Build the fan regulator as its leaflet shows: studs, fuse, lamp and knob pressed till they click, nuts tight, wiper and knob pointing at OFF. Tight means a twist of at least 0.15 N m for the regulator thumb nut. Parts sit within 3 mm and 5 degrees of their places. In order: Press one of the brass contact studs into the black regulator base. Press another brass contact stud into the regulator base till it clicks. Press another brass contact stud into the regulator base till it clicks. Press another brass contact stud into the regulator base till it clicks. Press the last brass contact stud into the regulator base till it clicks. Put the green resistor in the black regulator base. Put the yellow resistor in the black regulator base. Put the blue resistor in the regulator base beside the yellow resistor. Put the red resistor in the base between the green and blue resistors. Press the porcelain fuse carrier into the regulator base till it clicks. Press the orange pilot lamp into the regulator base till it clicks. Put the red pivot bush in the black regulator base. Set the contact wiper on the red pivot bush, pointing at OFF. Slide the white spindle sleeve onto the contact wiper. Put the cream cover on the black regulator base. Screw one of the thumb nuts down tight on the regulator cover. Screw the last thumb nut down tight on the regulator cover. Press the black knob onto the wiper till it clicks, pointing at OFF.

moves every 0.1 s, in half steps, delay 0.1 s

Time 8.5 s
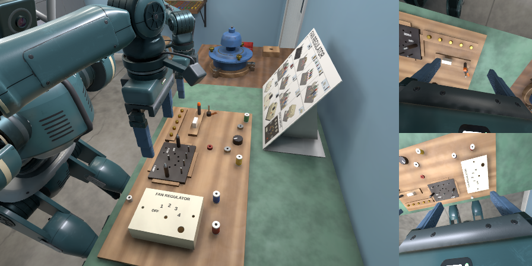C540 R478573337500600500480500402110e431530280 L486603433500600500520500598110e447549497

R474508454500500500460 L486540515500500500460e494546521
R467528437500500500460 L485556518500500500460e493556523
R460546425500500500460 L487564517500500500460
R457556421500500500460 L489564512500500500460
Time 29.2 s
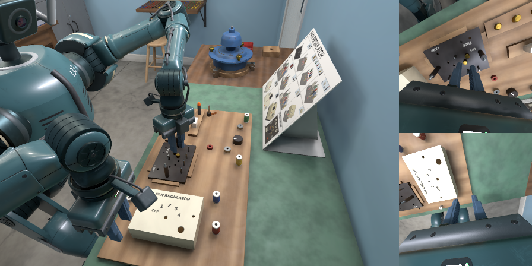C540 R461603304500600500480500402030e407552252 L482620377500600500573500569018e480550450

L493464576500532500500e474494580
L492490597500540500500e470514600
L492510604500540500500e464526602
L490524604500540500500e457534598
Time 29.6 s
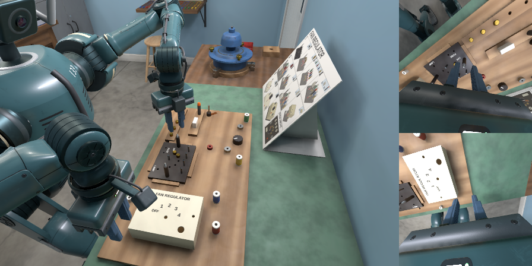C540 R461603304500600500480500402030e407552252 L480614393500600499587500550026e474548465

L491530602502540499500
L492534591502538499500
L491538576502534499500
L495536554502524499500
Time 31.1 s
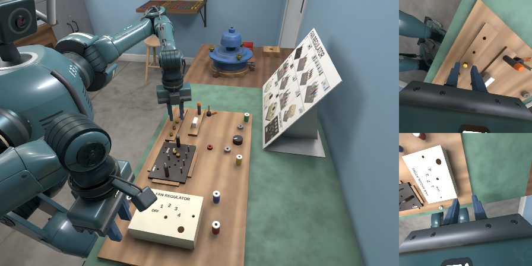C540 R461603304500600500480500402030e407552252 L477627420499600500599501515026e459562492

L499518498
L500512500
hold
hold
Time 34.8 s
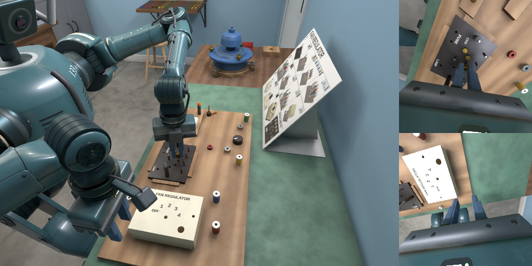C540 R461603304500600500480500402030e407552252 L482625372500600500599500514010e482553446

L500514500
L500514500
L500512500
L500512500
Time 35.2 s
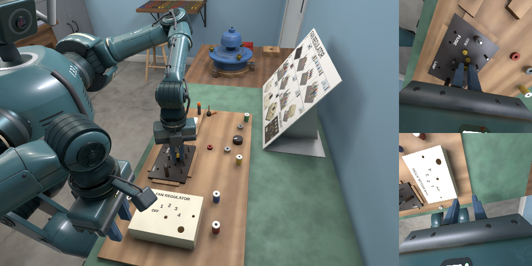C540 R461603304500600500480500402030e407552252 L482628372500600500599500514010e482554445

L500512500
L500512500
L500512500
L500518500
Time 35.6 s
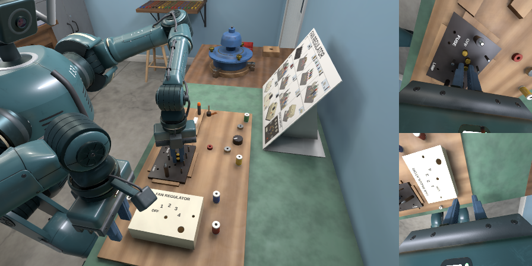C540 R461603304500600500480500402030e407552252 L482630372500600500599500514010e482555445

L500522500
L500524500
hold
L500514500
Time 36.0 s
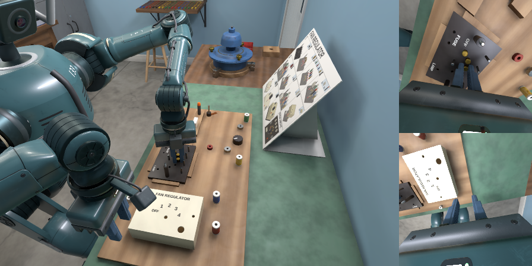C540 R460603304500600500480500402030e407552252 L482630372501600500599499514011e483556445

L500504500
L500500500
L500496500
L500494500
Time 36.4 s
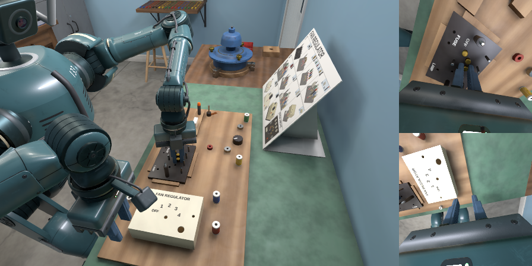C540 R461603304500600500480500402030e407553252 L482630372500600500599500514010e483556445

hold
hold
hold
hold
L500500500500500500510
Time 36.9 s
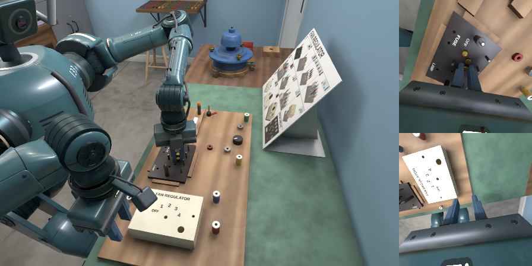C540 R461603304500600500480500402030e407552252 L482630372500600500599500514010e483556445

L500500500500500500508
hold
hold
hold
L501488502
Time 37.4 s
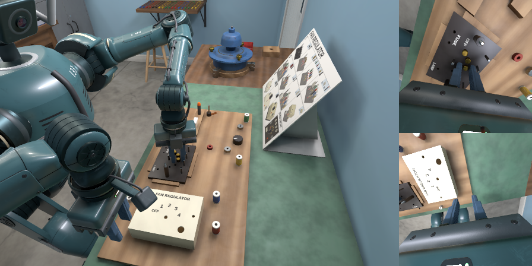C540 R461603304500600500480500402030e407552252 L482630372500600500599500514018e483556445

L501470502500500500508
L498450507500502500500e490472514
L497438518500508500500e485466526
L493438542500520500500
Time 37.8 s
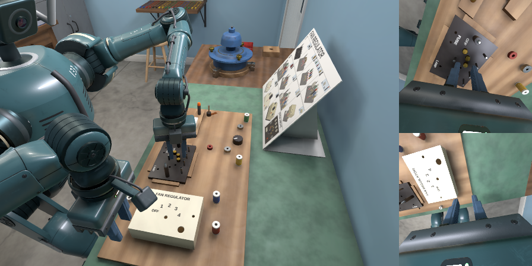C540 R461603304500600500480500402030e407552252 L482626373500600500599500514026e481553446

L488448567500532500500
L486474587499538498500
L486500593499540498500
L484522594500540500500e466526589
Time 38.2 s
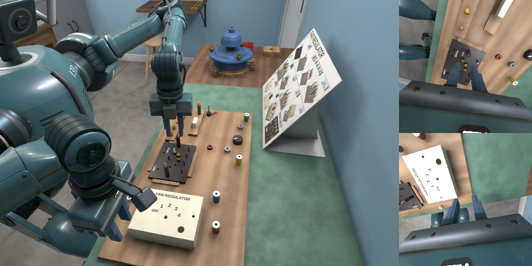C540 R461603304500600500480500402030e407552252 L479613386501600499600499493026e477550461

L485534589502538499500e462526584
L488540578502536499500
L491540562500530500500
L493536542500520500500
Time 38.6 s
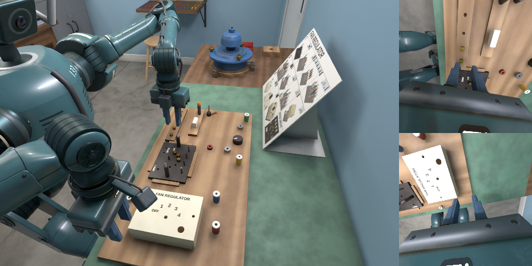C540 R461603304500600500480500402030e407552252 L476620405501600499594499465026e469556479

L495528525502512499500
L497516511
hold
hold
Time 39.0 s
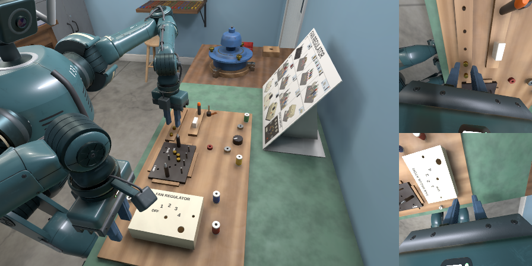C540 R461603304500600500480500402030e407552252 L475625411500600499589499455026e466560485

hold
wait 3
L502510499
L502518499
L500522500
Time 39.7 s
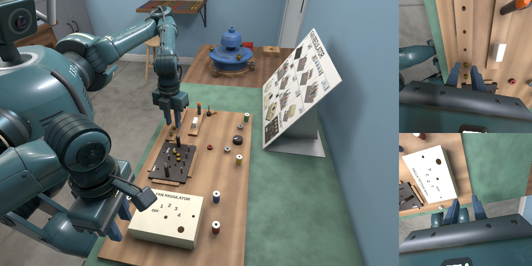C540 R461603304500600500480500402030e407552252 L475626411501600500590499456026e466561485

L500518500
L500512500
hold
hold
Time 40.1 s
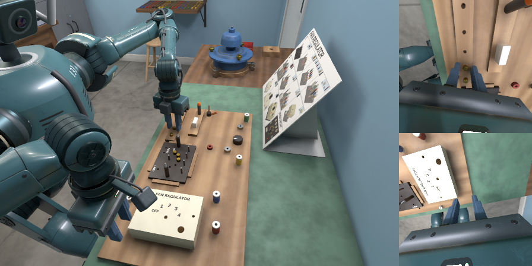C540 R461603304500600500480500402030e407552252 L475630411500600500590500456026e466562485

L500500500500500500474
hold
hold
hold
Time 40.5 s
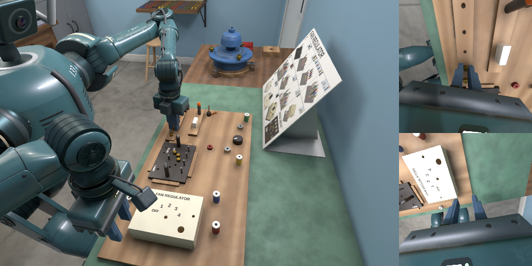C540 R461603304500600500480500402030e407552252 L475630411500600500590500456011e466562485

hold
hold
L500496500
L500484500
L501468497
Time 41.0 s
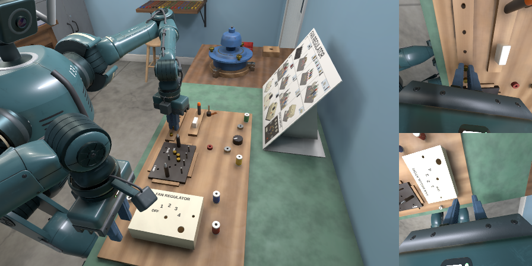C540 R461603304500600500480500402030e407552252 L475630411500600500590500456010e466562485

L501448491
L501434479e503462484
L503434453
L507446426
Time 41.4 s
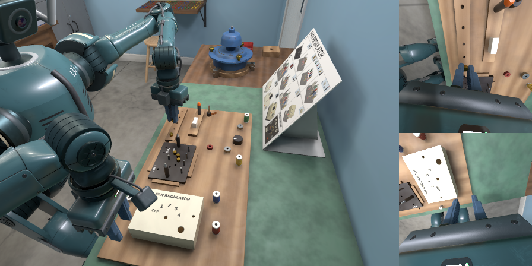C540 R461603304500600500480500402030e407552252 L476618408501600500590499456010e466557483

L510472408
L509496400499500503500e544480403
L507518401e541492400
L508530403e536504404
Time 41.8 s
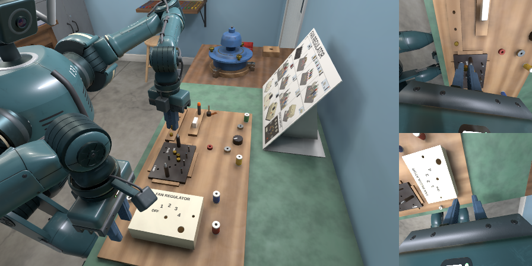C540 R461603304500600500480500402030e407552252 L478613391500600500590500456010e475551465

L508538415e529514415
L507542430e521518428
L505538452
L503530470
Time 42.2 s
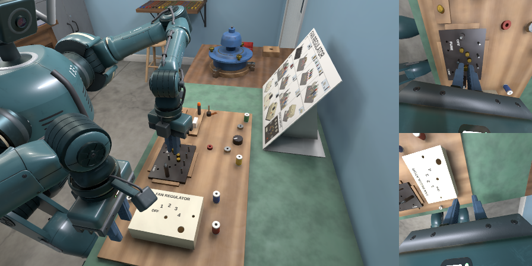C540 R461603304500600500480500402030e407552252 L479621371500600500590500456010e481553446

L502516487
hold
hold
hold
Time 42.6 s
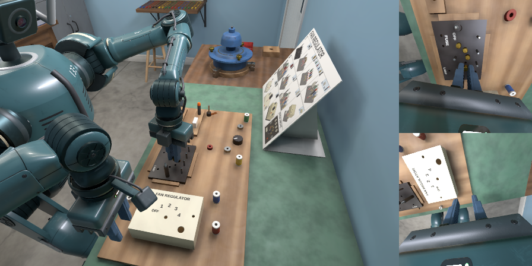C540 R461603304500600500480500402030e407552252 L480624369500600500590500456010e483555442

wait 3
L500506500
L500514500
L499518498
L499516498
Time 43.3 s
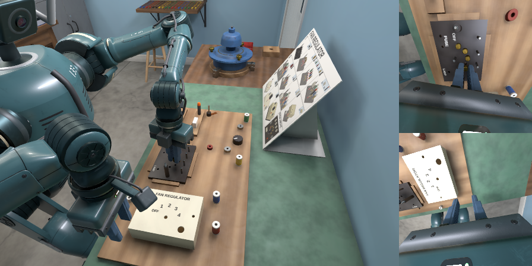C540 R461603304500600500480500402030e407552252 L480626369500600500590500456010e483555442

L500514500
L500512500
L500512500
L500512500
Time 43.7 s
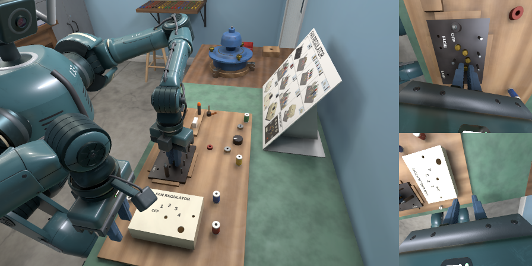C540 R461603304500600500480500402030e407552252 L480629369500600500590500456010e483557442

L500512500
L500512500
L500518500
L500522500
L500526500
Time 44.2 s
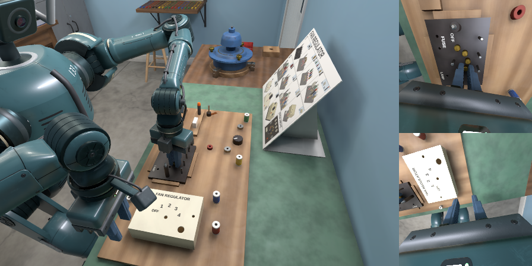C540 R461603304500600500480500402030e407552252 L480630368501600500590499456010e484558442

hold
L500516500
L501506502
L501500502
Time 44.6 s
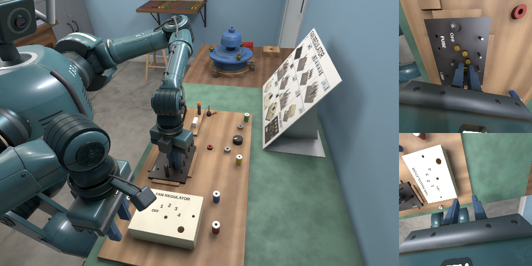C540 R461603304500600500480500402030e407552252 L480630368500600500590499456010e484558442

L500496500
L500496500
hold
hold
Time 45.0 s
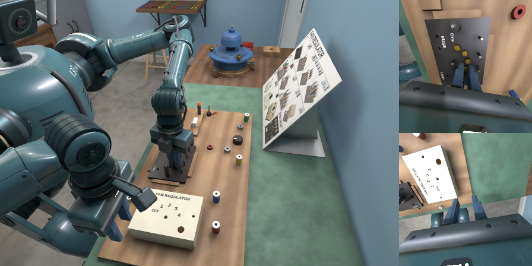C540 R461603304500600500480500402030e407552252 L480630368500600500590500456010e484558442

hold
L500502500500500500510
L500502500500500500508
hold
hold
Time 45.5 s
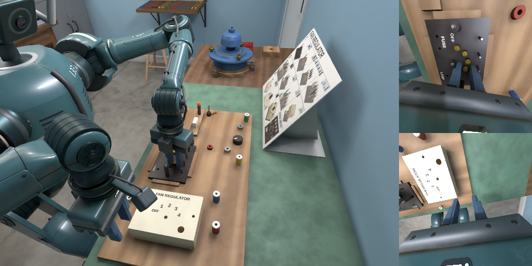C540 R461603304500600500480500402030e407552252 L480630368500600500590500456020e484558442

L500498500e497492499
L500486500
L500476500
L501480502
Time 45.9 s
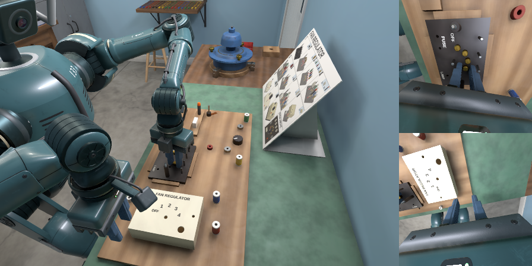C540 R461603304500600500480500402030e407553252 L480630368500600500590500456018e483557442

L500492500
L500498500
L500500500500500500482
hold
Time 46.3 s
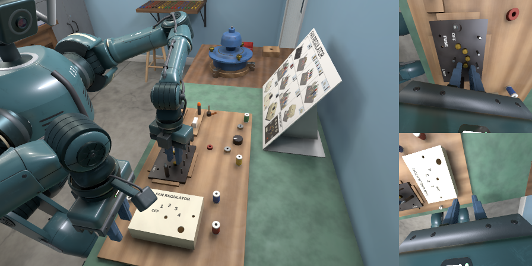C540 R461603304500600500480500402030e407552252 L480626369500600500590500456018e483556442

hold
hold
hold
L500506500
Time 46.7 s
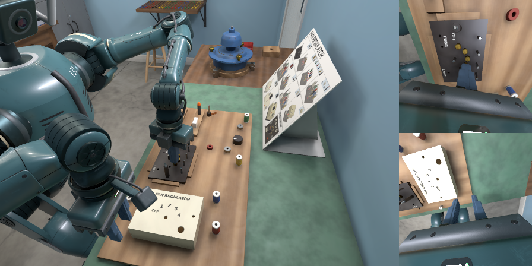C540 R461603304500600500480500402030e407552252 L480626369500600500590500456000e483556442

L500510500
L500514500
L497516499
L498518501
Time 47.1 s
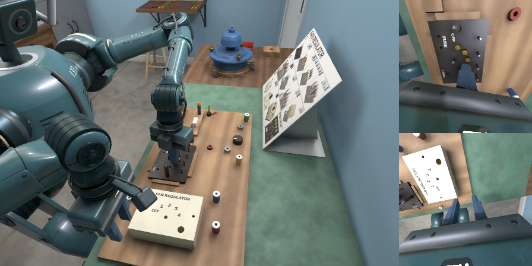C540 R461603304500600500480500402030e407552252 L480628369500600500590500456000e483557442

L498526501
L498532501
L498536501
L498540501
